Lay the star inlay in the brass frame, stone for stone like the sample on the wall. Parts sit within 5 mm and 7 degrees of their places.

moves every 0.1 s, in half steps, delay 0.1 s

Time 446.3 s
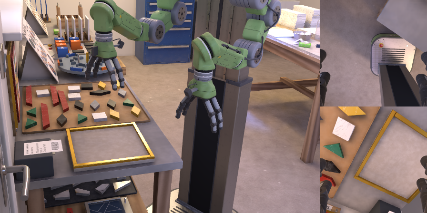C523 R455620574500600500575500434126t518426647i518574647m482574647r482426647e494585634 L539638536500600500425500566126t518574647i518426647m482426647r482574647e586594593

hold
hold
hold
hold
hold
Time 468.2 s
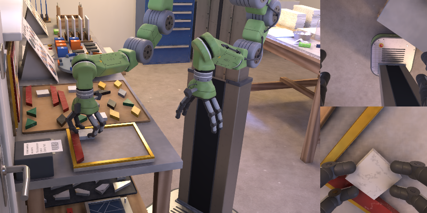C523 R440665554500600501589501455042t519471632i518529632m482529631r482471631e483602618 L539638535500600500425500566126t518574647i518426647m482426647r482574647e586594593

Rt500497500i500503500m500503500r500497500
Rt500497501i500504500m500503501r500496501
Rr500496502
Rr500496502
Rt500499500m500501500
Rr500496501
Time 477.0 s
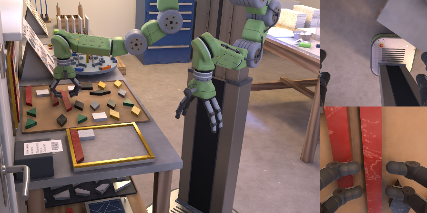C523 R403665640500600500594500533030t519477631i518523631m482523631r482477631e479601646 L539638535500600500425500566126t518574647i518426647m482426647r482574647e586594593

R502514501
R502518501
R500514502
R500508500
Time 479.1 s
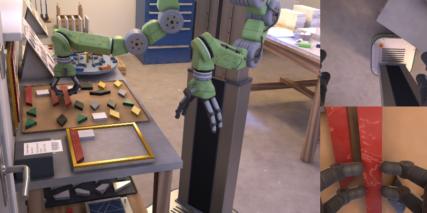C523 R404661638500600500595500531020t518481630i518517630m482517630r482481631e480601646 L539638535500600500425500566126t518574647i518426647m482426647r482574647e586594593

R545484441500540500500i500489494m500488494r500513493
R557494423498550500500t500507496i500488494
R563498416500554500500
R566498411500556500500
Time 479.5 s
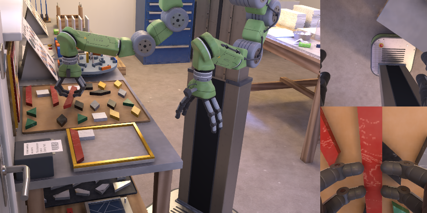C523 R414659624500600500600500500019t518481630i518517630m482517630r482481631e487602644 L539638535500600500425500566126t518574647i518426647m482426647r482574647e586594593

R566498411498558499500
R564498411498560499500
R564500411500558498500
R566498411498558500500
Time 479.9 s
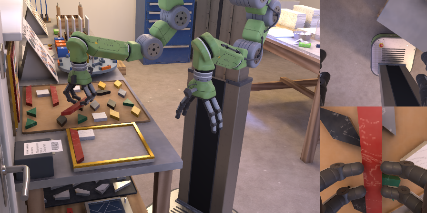C523 R427659605500600500591500458019t518481630i518516630m482517630r482481631e494605643 L539638535500600500425500566126t518574647i518426647m482426647r482574647e586594593

R566498411498558500500
R566498411498558499500
R564498411498558499500
R563498414498556499500
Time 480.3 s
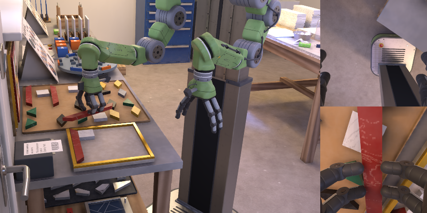C523 R441659586499600500565501424019t518481630i518516630m482517630r482481631e495607640 L539638535500600500425500566126t518574647i518426647m482426647r482574647e586594593

R555500424498550499500
R546504437498542499500
R532508457498530499500
R518510475500518500500
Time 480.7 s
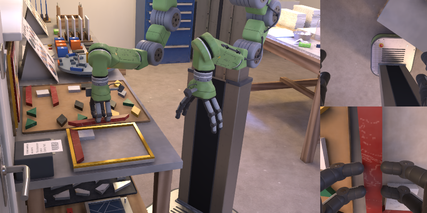C523 R452660571500600500535500406019t518481630i518517630m482517630r482481631e494609635 L539638535500600500425500566126t518574647i518426647m482426647r482574647e586594593

R510506489
hold
R500498502498500499500
hold
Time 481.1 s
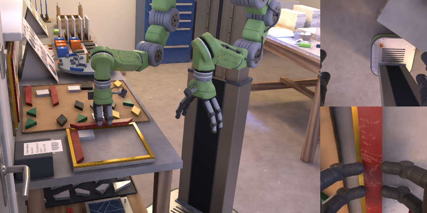C523 R454661568500600500530501405019t518481630i518516630m482517630r482481631e494610633 L539638535500600500425500566126t518574647i518426647m482426647r482574647e586594593

hold
hold
hold
R500498502
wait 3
R502500501
R504502501502502501500
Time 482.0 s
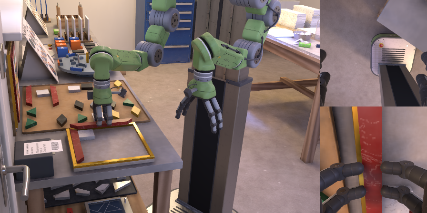C523 R453661568500600500530500405019t518481630i518516630m482517630r482481631e494610633 L539638535500600500425500566126t518574647i518426647m482426647r482574647e586594593

R504506499
R502510500
R500514502
R500518502
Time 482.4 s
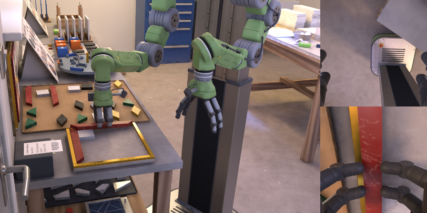C523 R454663568499600501529501404018t518482630i518516630m482516629r482481631e494610633 L539638535500600500425500566126t518574647i518426647m482426647r482574647e586594593

R501516504t500502499i500491495r500516492
R499514504m500493498
Rt500498501i500497499m500497499r500514492
Rt500494503i500504502m500504501r500506495
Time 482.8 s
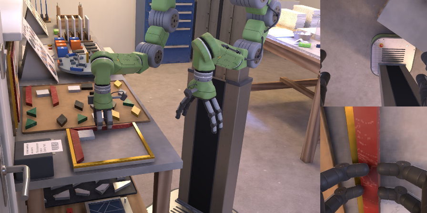C523 R454665568500600501529501404009t518487627i518512627m482512628r482478633e494611633 L539638535500600500425500566126t518574647i518426647m482426647r482574647e586594593

Rt500492503i500509503m500508502r500501497
Rt500493503i500509503m500508502r500499498
Ri500507502m500507502
R502500501i500503501m500503501
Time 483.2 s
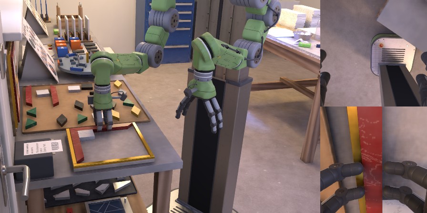C523 R453666568500600501529501404025t518479630i518520630m482520630r482479630e494611633 L539638535500600500425500566126t518574647i518426647m482426647r482574647e586594593

hold
hold
hold
R500490502
R497480505
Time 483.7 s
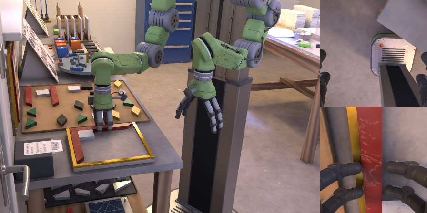C523 R454666568499600501529501404028t518478631i518522631m482522631r482478630e494611633 L539638535500600500425500566126t518574647i518426647m482426647r482574647e586594593

R489476515500504500500
R478476528500506500500t500498500i500502500m500502500r500498501
R462486545500510500500t500492501i500507500m500507500r500492500e498490517
R447494559500512500500t500489501i500511501m500511501r500489501
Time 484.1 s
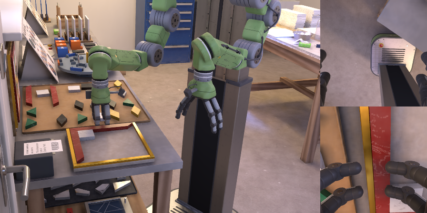C523 R450661572500600501527501404030t518477631i518523631m482523631r482477631e494610634 L539638535500600500425500566126t518574647i518426647m482426647r482574647e586594593

R434500573500516500500i500509501m500509501r500491501
R428500580500518502500
R425498585500518502500
R425498585500518502500
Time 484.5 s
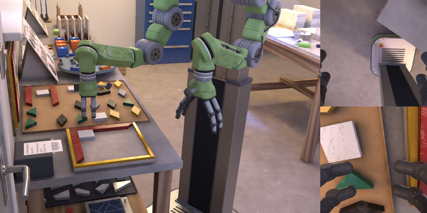C523 R436661588500600500515500401049t518467632i518533632m482533632r482467632e493609638 L539638535500600500425500566126t518574647i518426647m482426647r482574647e586593593

R427500585500518502500
R424500583502518501500
R424498583502518501500
R424498583500518500500
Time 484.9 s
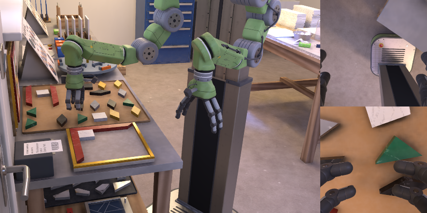C523 R417661608500600500500500400050t518467632i518533632m482533632r482467632e487608640 L539638535500600500425500566126t518574647i518426647m482426647r482574647e586593593

R424498583500518500500
R425498585500518502500
R425498585502518501500
R426498583502518501500
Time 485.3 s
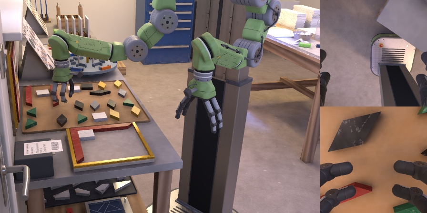C523 R403661624500600499488499401050t518467632i518533632m482533632r482467632e479607642 L539638535500600500425500566126t518574647i518426647m482426647r482574647e586593593

R424498583500518502500
R426498583500518502500
R426498583500518502500
R428500580500518502500
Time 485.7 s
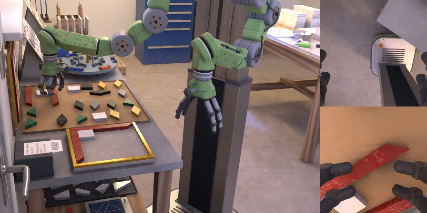C523 R387661641500600500475500403050t518467632i518533632m482533632r482467632e465603645 L539638535500600500425500566126t518574647i518426647m482426647r482574647e586593593

R437506570500516502500
R448514557500514502500
R467516540
R481510523502504501500
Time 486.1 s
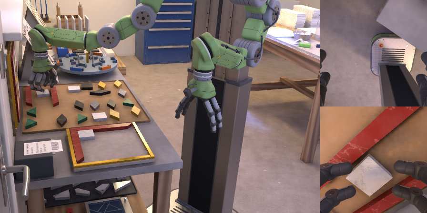C523 R374664656501600499464500407050t518467632i518533632m482533632r482467632e451597651 L539638536500600500425500566126t518574647i518426647m482426647r482574647e586593593

R494504508
R499498502500502502500
R504500499
hold
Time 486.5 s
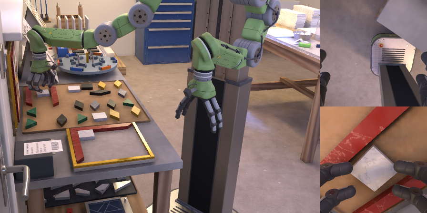C523 R372665658500600500463500407050t518467632i518533632m482533632r482467632e448595652 L539638535500600500425500566126t518574647i518426647m482426647r482574647e586593593

hold
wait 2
R503496497
hold
hold
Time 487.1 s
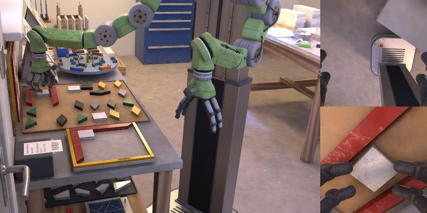C523 R372665658500600500463500407050t518467632i518533632m482533632r482467632e448595652 L539638535500600500425500566126t518574647i518426647m482426647r482574647e586593593

R502498501
hold
R502502500
R501510498
R503514497
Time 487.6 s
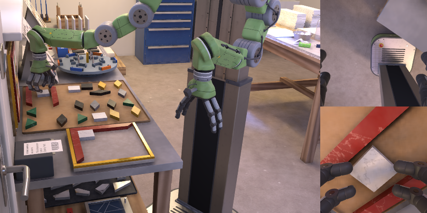C523 R372665657500600500463500407050t518467632i518533632m482533632r482467632e448595652 L539638535500600500425500566126t518574647i518426647m482426647r482574647e586593593

R502514500
R502510500
R502506500
hold
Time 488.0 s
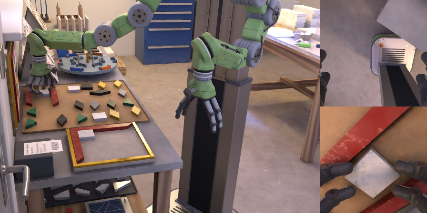C523 R372668657500600500463500407050t518467631i518533632m482533632r482467632e448595652 L539638535500600500425500566126t518574647i518426647m482426647r482574647e586593593

Rt500500501
Rt500500502
Rt500503500i500497499m500497499r500503499
Rt500505500i500495499m500495499r500505499
hold
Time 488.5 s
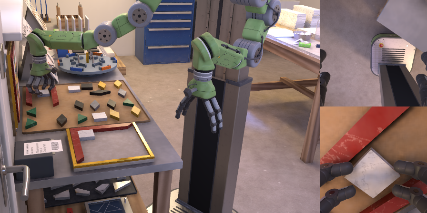C523 R371669657500600500463500407047t518468631i518532631m482532631r482468631e447595652 L539638535500600500425500566126t518574647i518426647m482426647r482574647e586593593

Rt500498501i500496500m500496500r500505500
Ri500495500m500499500r500501500
Rt500504499i500496499m500496499r500504499
Rt500509497i500491496m500492496r500509496
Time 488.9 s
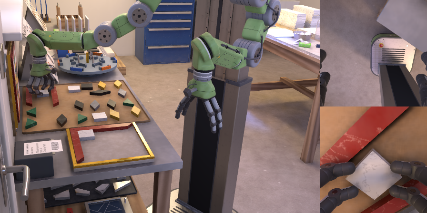C523 R371669657500600500463500407043t518470631i518528631m482529631r482471631e448595652 L539638535500600500425500566126t518574647i518426647m482426647r482574647e586593593

Rt500512496i500487494m500487494r500514494
Ri500486493m500486494r500514494
R504490499m500485494
R504478499
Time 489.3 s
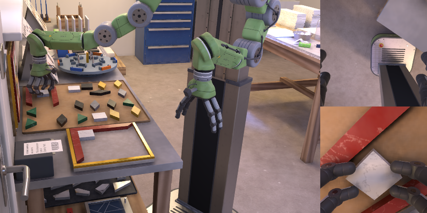C523 R372669657500600500463500407042t518471631i518529631m482529631r482471631e448595652 L539638536500600500425500566126t518574647i518426647m482426647r482574647e586593593

R503460497m500486494
R511450493
R524456479
R539470465
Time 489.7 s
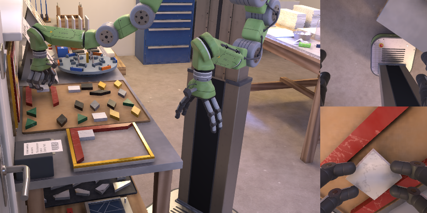C523 R373661656500600500463500407042t518471631i518529631m482529631r482471631e450595652 L539638535500600500425500566126t518574647i518426647m482426647r482574647e586593593

R557484450500502500500
R572494436
R581498428500502500500
R584498425
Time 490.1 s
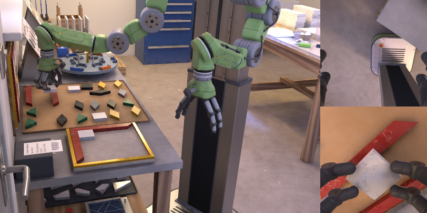C523 R386659644499600500462500408042t518471631i518529631m482529631r482471631e461601648 L539638535500600500425500566126t518574647i518426647m482426647r482574647e586593593

R584500425500502498500
R584500425500504498500
R583500423
R583500423
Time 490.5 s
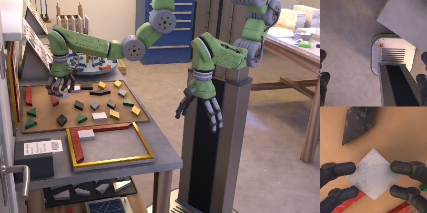C523 R403658628499600500460500408042t518471631i518529631m482529631r482471631e477607643 L539638535500600500425500566126t518574647i518426647m482426647r482574647e586593593

R585498422500502498500
R586498424
R586500424500502498500
R584500425498502499500
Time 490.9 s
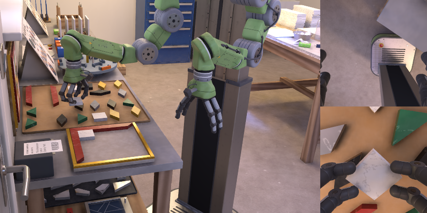C523 R421658611499600501459500409042t518471631i518529631m482529631r482471631e489610642 L539638535500600500425500566126t518574647i518426647m482426647r482574647e586593593

R584500425498504500500
R583500423
R583500423500502498500
R583500423
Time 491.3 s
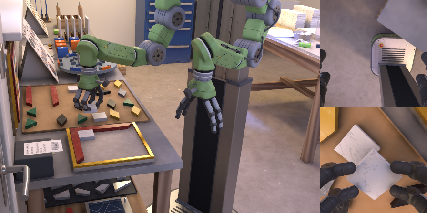C523 R441658593499600501457500410042t518471631i518529631m482529631r482471631e497612643 L539638535500600500425500566126t518574647i518426647m482426647r482574647e586593593

R583500423498502499500
R583498423
R584500425498502499500
R580500426500502498500
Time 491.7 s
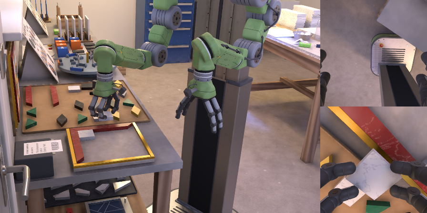C523 R456659578499600500456500410042t518471631i518529631m482529631r482471631e499612641 L539638535500600500425500566126t518574647i518426647m482426647r482574647e586593593

R570502435500502498500
R558506446
R540510463498502499500
R526510479
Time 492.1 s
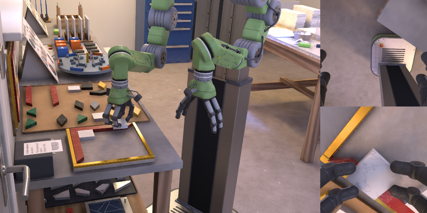C523 R470660565499600501455500411042t518471631i518529631m482529631r482471631e499613636 L539638535500600500425500566126t518574647i518426647m482426647r482574647e586593593

R513506493
hold
hold
hold
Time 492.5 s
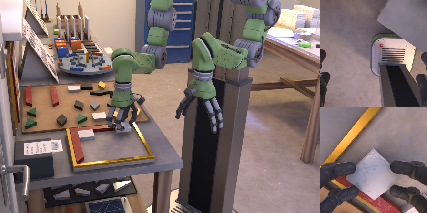C523 R472661563500600500454500411042t518471631i518529631m482529631r482471631e499613634 L539638535500600500425500566126t518574647i518426647m482426647r482574647e586593593

R500498500
hold
R500500502
R501502504
R503504503498500499500
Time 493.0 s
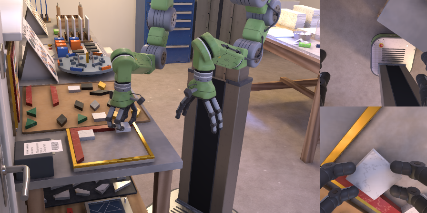C523 R472661563500600500454500411042t518471631i518529631m482529631r482471631e499613634 L539638535500600500425500566126t518574647i518426647m482426647r482574647e586593593

R503508503
R501510504
R500512502
R500512500
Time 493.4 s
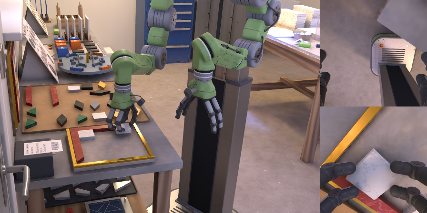C523 R473663564501600499454500411042t518471631i518529631m482529631r482471631e499614635 L539638535500600500425500566126t518574647i518426647m482426647r482574647e586593593

R500508502
R500502502t500506498i500492497m500492498r500507498
Rt500500499i500499500m500499500r500501500
Rt500499500i500501500m500501500r500499500
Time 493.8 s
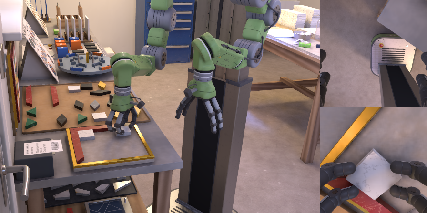C523 R472665563501600499454500411042t518471631i518528631m482529631r482471631e499614635 L539638535500600500425500566126t518574647i518426647m482426647r482574647e586593593

Rt500498500i500502500m500502500r500498500
Rt500497500i500503500m500503500r500497500
Rt500497500i500504500r500497500
hold
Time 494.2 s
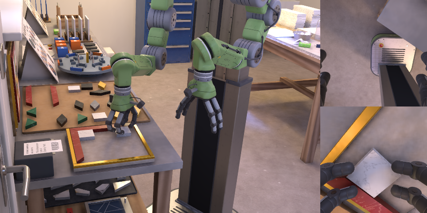C523 R472665563501600499454499411049t518467631i518532631m482532631r482468631e499614635 L539638535500600500425500566126t518574647i518426647m482426647r482574647e586593593

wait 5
R501500504
hold
hold
hold
R500490502
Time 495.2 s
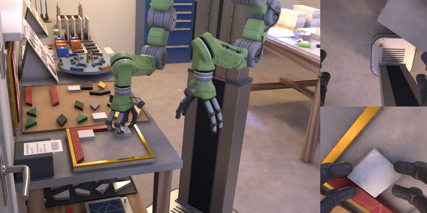C523 R472665564501600499454499411050t518467631i518533631m482532631r482468631e499614636 L539638535500600500425500566126t518574647i518426647m482426647r482574647e586593593

R497480505
R487478516500502500500
R476484529500506500500t500503500i500497499m500498500r500503500
R458490546500510500500t500505500i500495499m500495500r500505500
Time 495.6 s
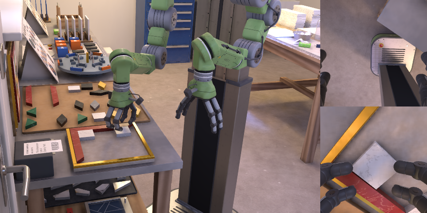C523 R471662566501600499453499412050t518467631i518533631m482532631r482468631e499614636 L539638535500600500425500566126t518574647i518426647m482426647r482574647e586593593

R442496562502516500500
R432498573502518501500t500504500i500495500m500495500r500505500
R425500579500520502500t500505500i500495500m500495500r500505500
R420500584500522502500t500501499i500499499m500499499r500501499
